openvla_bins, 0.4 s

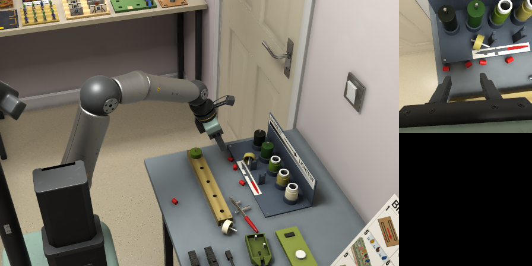R 68 26 1786, 36 66 66, 25 61 -75, 56. Base. Camera 1241, 1 -77 -63

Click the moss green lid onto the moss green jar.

73 132 130 110 79 172 129 128 128 128
